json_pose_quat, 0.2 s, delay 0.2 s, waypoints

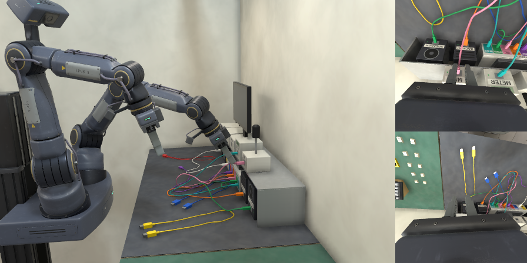R 398 -309 273, 30 7 -95, -21 98 0, 20. L 642 -103 166, 51 -1 -86, 2 100 0, 18. Base. Camera 448 -1214 521, 7 97 -22, 100 -8 -4
{"right": {"position": [0.398, -0.309, 0.273], "rotation": [0.154, -0.104, 0.983, 0.017], "gripper": 0.020}, "left": {"position": [0.642, -0.103, 0.166], "rotation": [0.267, 0.007, 0.964, -0.003], "gripper": 0.018}, "base": [0.000, 0.000, 0.000]}

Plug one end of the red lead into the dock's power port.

{"right": {"rotation": [0.157, -0.104, 0.982, 0.017]}, "left": {"position": [0.585, -0.031, 0.169], "rotation": [0.266, -0.094, 0.959, 0.025]}}
